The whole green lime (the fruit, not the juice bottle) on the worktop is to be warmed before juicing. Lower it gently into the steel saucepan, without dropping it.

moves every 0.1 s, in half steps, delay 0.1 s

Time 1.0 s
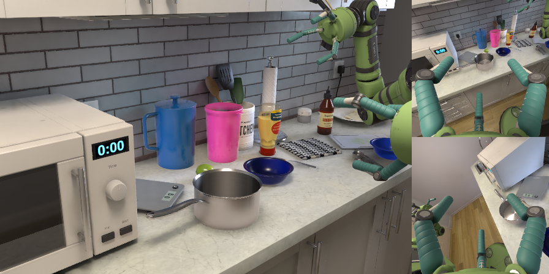C520 R560528508423529443441504581102e623578546 L557546396460518590584468544102e605601335

hold
R494506503503500499500
R486514511507500499500
R473528522517498498500
R458544532524498497500
R447560542532498494500
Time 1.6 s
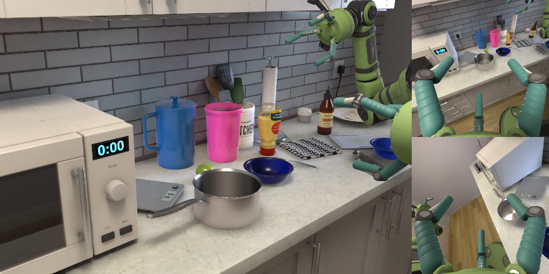C520 R557530509424532444441500581102e624578546 L557546395460518590584468544102e605601335

R437578551539498493500
R433590555547496493500
R431600559548496494500
R432606557549496492500
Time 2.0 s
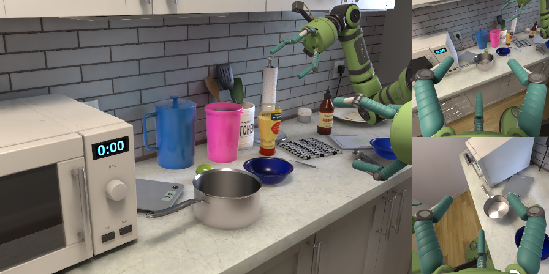C520 R548542517426546451439485578102e624577547 L557546396460518590584468544102e605601335

R434608558549498492500
R437610557551498493500
R437612555551496493467
R438612554551496493500e510486507
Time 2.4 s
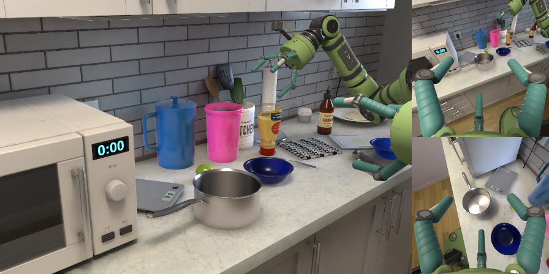C520 R537559526429560463437468571102e625576547 L557546396460518590584468544102e605601335

R441614553551496493500e507482508
R442616551551498493500
R442616551550498495500
R443614549550496495500
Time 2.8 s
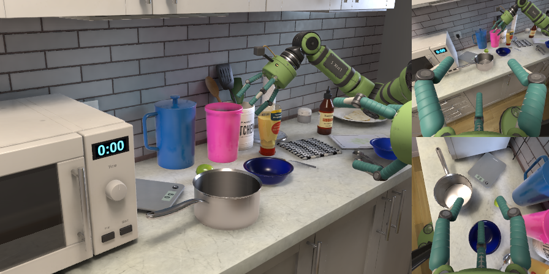C520 R528577534433571480433454558069e625573548 L557546396460518590584468544102e605601335

R444616547550496495500
R445614546551496493500
R444614543550496495500
R447606538547496495500
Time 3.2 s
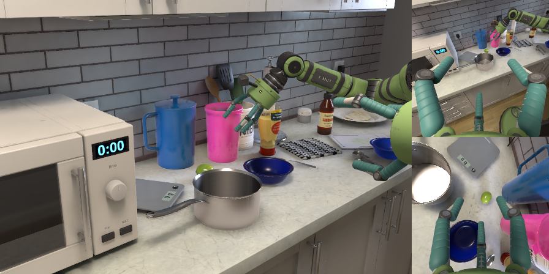C520 R519595541436577498430443543069e622568550 L557546396460518590584468544102e605601335

R451596533543496495500
R458580528536498496500
R467562521529498497500
R476542512519500498500
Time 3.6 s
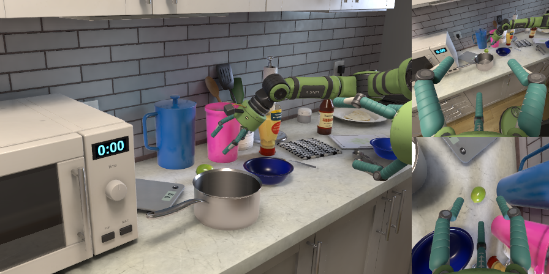C520 R512610547439578515427437527069e615564551 L556546396460518590584468544102e605601335

hold
R493510501
hold
hold
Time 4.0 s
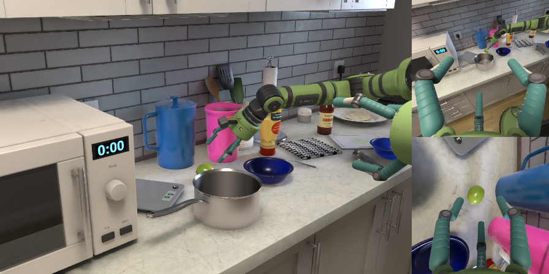C520 R509614548439577519427436523069e613566550 L556546396460518590584468544102e605601335

hold
R492514503
R484530505
R473552509
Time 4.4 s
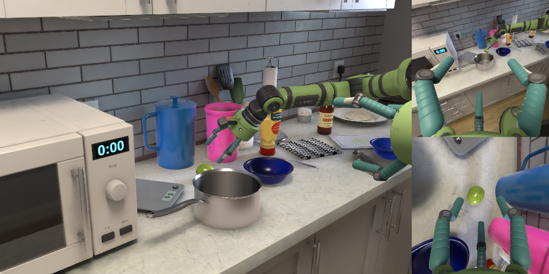C520 R509616548439577519427436523069e612568549 L557546395460518590584468544102e605601335

R465568511
R462574512499498502500
R463570510
R469554508
